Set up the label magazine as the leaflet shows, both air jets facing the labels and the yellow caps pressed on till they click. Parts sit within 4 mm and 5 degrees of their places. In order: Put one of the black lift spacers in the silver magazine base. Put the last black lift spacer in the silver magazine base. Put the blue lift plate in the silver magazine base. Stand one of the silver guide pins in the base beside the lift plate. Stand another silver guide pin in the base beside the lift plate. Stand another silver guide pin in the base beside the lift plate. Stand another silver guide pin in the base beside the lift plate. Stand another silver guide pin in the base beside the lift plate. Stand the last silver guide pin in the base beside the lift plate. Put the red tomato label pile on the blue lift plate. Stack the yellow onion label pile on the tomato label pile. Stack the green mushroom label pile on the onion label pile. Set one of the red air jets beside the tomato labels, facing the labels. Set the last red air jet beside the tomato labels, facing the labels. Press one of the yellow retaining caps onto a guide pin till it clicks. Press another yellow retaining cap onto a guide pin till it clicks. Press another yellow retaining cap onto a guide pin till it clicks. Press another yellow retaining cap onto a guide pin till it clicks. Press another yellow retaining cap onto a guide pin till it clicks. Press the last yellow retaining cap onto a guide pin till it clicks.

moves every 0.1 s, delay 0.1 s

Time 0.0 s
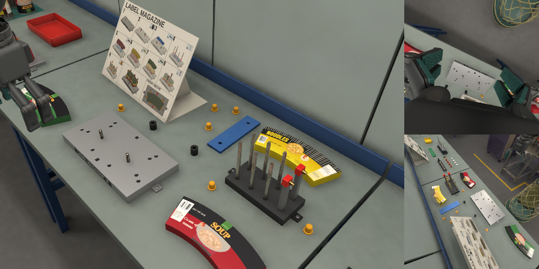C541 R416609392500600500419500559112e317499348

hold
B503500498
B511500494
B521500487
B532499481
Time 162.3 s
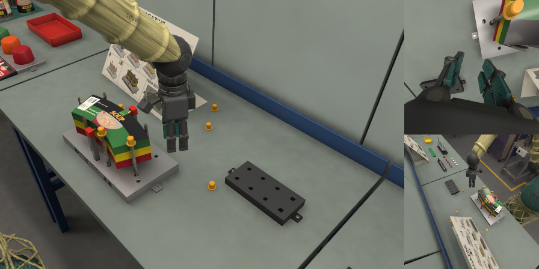C541 R489656425500600500476500597043e426520359

R541533496e533529508
R540533497
R536532498
R524531498
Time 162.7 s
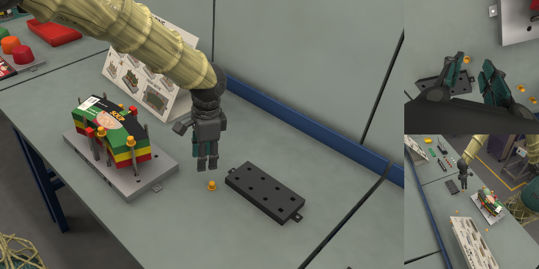C541 R509672423499600500476500597043e444536364

R512530499
R503528501
R500526501
R499521501
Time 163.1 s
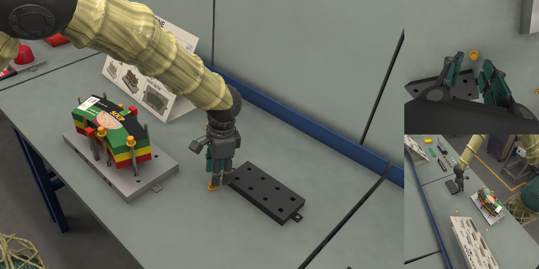C541 R514684422499600500476500597043e449542367

R499515500e507509501
R499507500e504505498
Re501502499
hold
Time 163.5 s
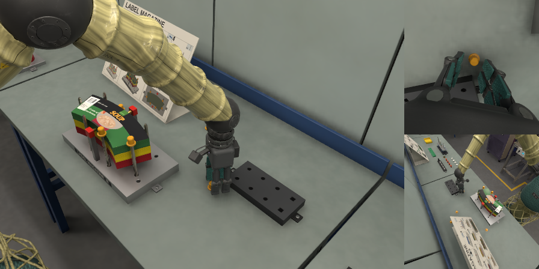C541 R514691422500600500476500597043e452546368

hold
hold
R500500500
hold
hold
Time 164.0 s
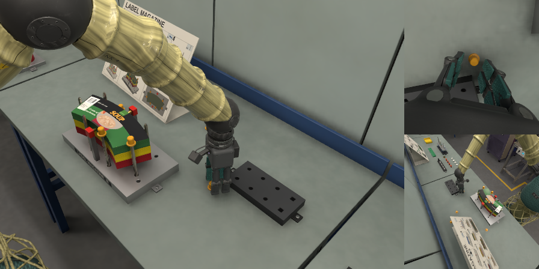C541 R514691422500600500476500597043e452546368

R499500500500500500465
hold
hold
R500499501
hold
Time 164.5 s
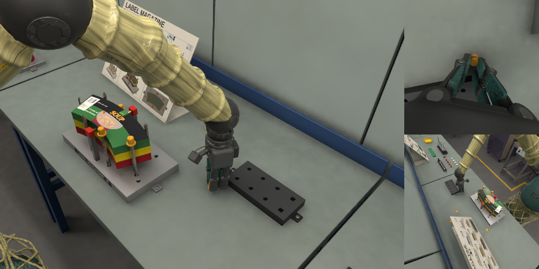C541 R514691422500600500476500597016e452546368

hold
R500494500
R500484500
R497476501500499500500
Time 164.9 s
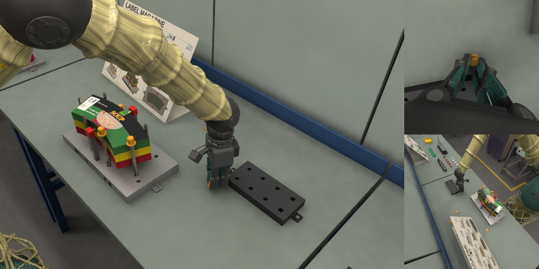C541 R514689423500600500476500597016e451546368

R490472504500497499500
R481470509500494500500
R473466514499491500500
R468464517499490500500
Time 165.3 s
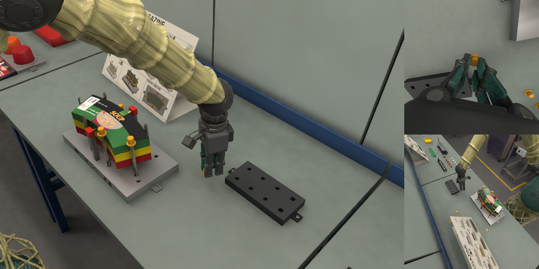C541 R507675426501600500468500595016e443536365

R466463517500489500500e478477492
R466463517500489501500e479479489
R467464516500489501500e479481491
R466464518500489501500e478482491
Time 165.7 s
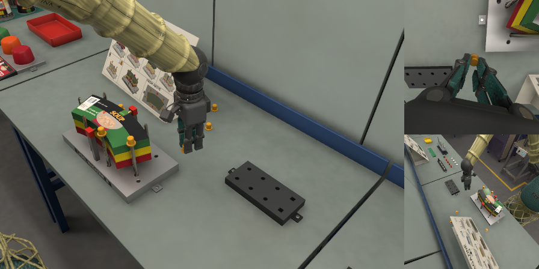C541 R493660433501600500453500588016e433525362

R465463518500489501500
R466463517500489501500
R469465516500490501500
R472475515499491501500
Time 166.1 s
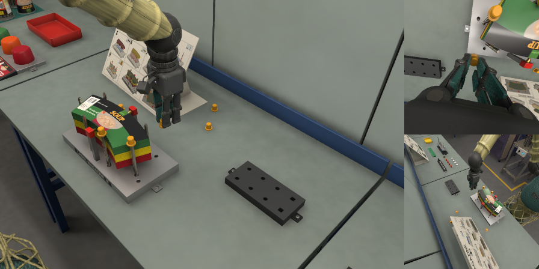C541 R478644440501600500440500580016e423518359

R474487514500491501500
R478501512500493501500e499499501
R485513508500495500500e505503505
R492519505500497500500e507504508
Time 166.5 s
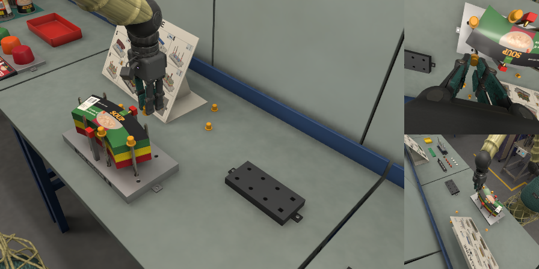C541 R469642445500600500432500573016e420516359

R496518502e506504507
R499511501e504503504
Re502501501
hold
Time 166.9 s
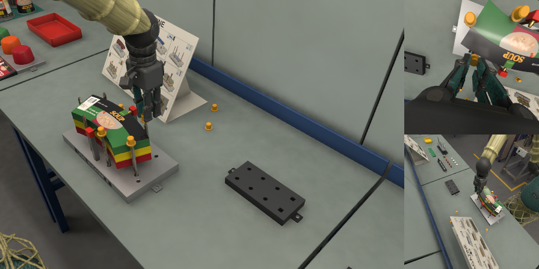C541 R468648446500600500431500572016e423518362

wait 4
R500500500
hold
hold
R499504499
R499509499
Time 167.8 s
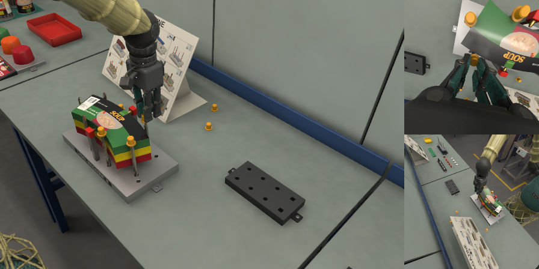C541 R468649446500600500431500572016e423518362

R500511500
R500510500
R499509500
R499508500
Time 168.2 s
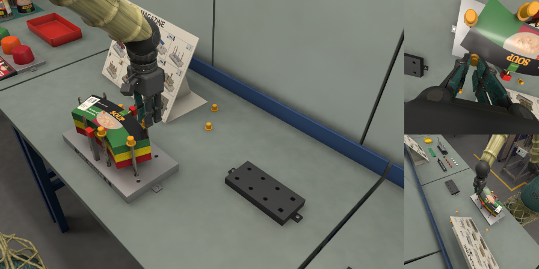C541 R468654446500600500431500572016e424519365

hold
R500503500
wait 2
R500502500500500500516
hold
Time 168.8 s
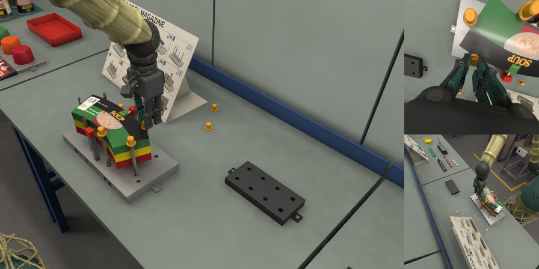C541 R468654446500600500431500572016e425519365

R500501500
R500496500
R500488501
R503482504501499500511
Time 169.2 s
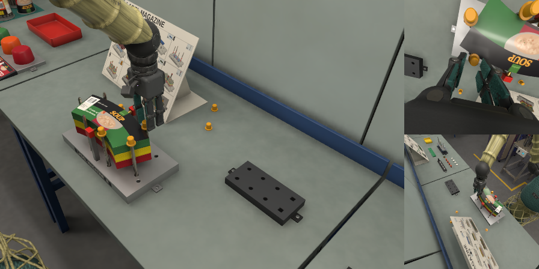C541 R468653446500600500431500572032e425519365

R509482510500498500500
R516488516500497500500
R520499522500496500500
R522510524500496500500
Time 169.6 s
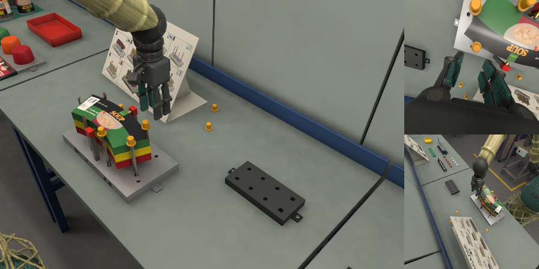C541 R474647452500600500428500569043e426520367

R525519527500496500500e525522524
R529524530500495500500
R531527531500495500500
R531527533501494500500
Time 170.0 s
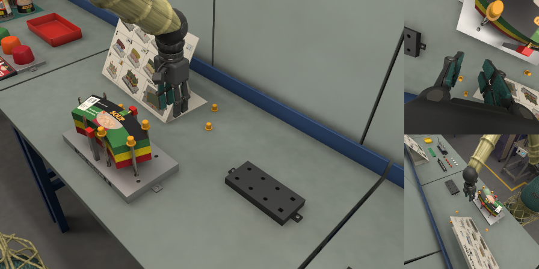C541 R485655463499600499424500565043e435528375

R530526533501494499500
R531526532501495499500e523534529
R531526533501495499500e522536528
R531527532501495499500e520537528
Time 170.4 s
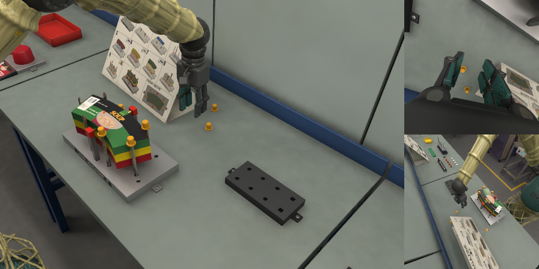C541 R499667476499600499419500558043e445542389

R528525530501495499500
R523523525501495499500
R515523516
R507524508
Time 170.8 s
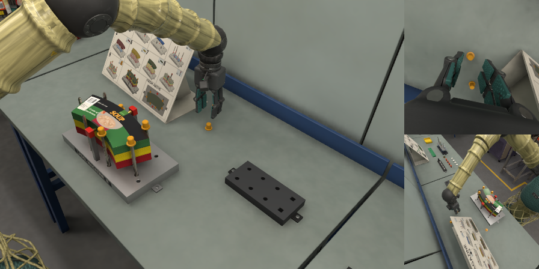C541 R510677488499600500415500552043e453558401

R502525502
R500523501
R499519500
R500513500
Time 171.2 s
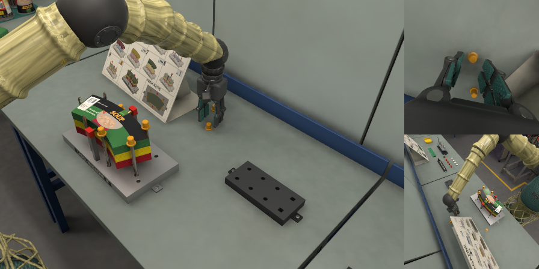C541 R511689489500600500415500552043e456566405

R500507500
hold
hold
hold
R499500500500499500465
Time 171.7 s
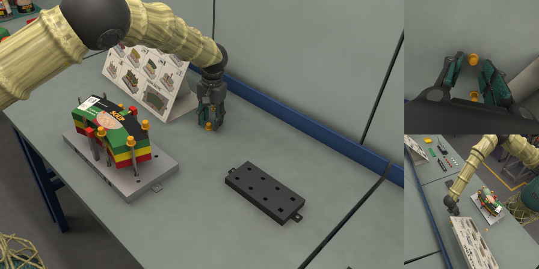C541 R511691489500600500415500552043e456566406

hold
hold
R500499500
hold
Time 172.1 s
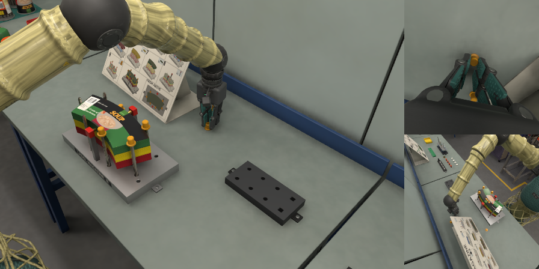C541 R511691489500600500414500551016e456567406

hold
R499495499
R497487498e499493493
R490479494500497500500
R480476488500493500500
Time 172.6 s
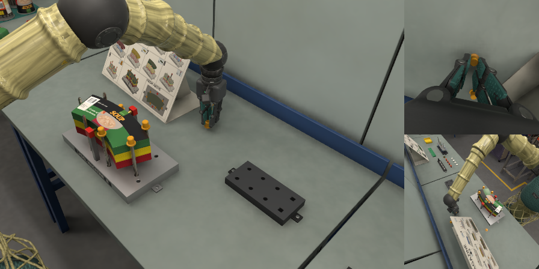C541 R510687489500600500414500551016e456565404

R472473484500490500500
R466471482499488501500
R463469481499487501500
R461469482499487501500e486470470
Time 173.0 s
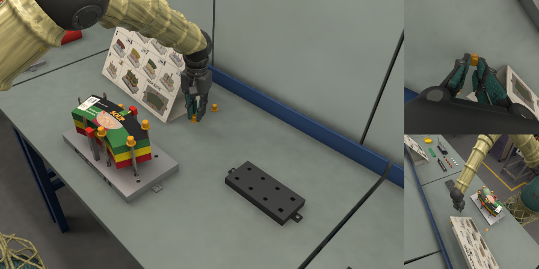C541 R497676482501600500407500537016e451552395

R460468483500487501500
R460469484500487501500
R461470485499486501500
R459469486499486501500
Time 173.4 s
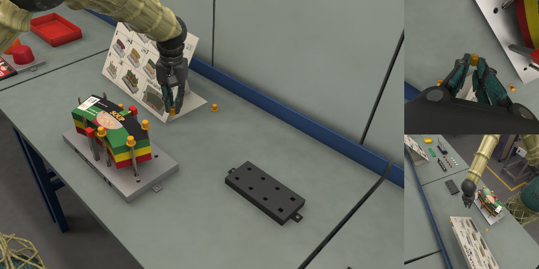C541 R480662474501600501402500518016e444539383

R458471486499487501500e485479473
R457474486499486500500e486482474
R456480486499485500500
R452484486500485501500
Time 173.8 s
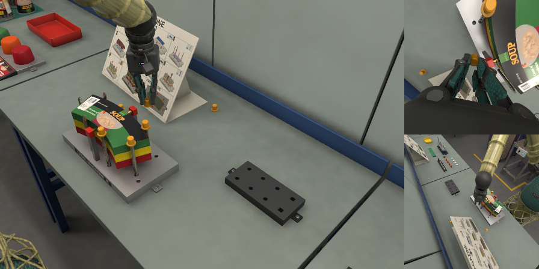C541 R460650468501600500400501494016e435528369

R451486486500485501500
R451486486499484501500e489490479
R451486486499484501500
R452487486500484501500
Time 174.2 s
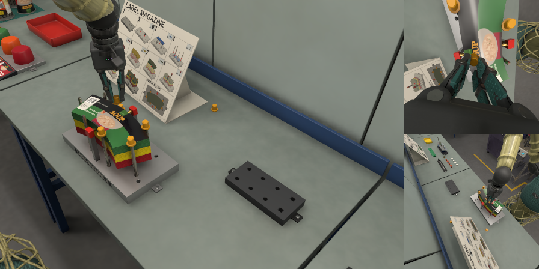C541 R441644462501600500403501474016e430523362

R456489486500486501500
R463494488499488501500
R472503491499491501500e500500494
R482515494499494501500
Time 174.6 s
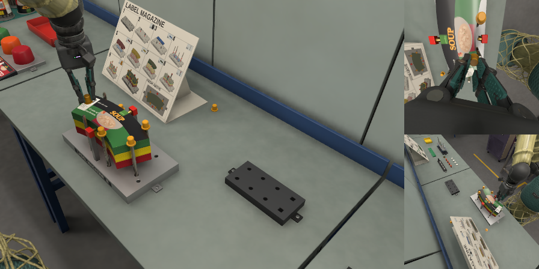C541 R423641457501600500410501455016e425519356

R490519497500497501500
R496517499
R499510500
R499504500
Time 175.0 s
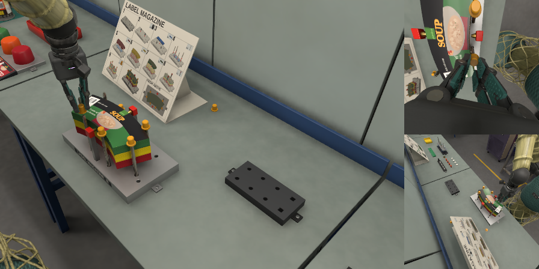C541 R420648455500600500412500452016e427521358

hold
hold
R500504501
R500509502
R500511501
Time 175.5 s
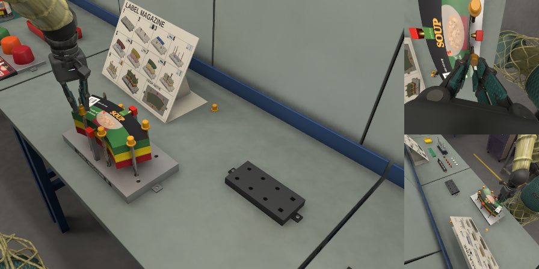C541 R420650456500600500412500452016e427521360

R500510501500499500500
R499509500
R499508500
R500505500
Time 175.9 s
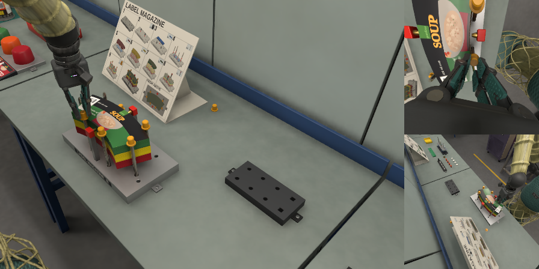C541 R420654456500600500413500451016e428521362

hold
hold
R500503500500500501516
R500502501
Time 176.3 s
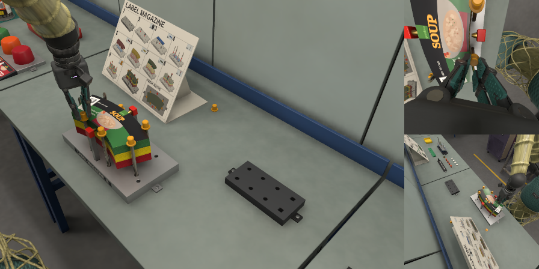C541 R420654456501600500413501451016e428521363

R500501501
R500496500
R500488500
R503481502
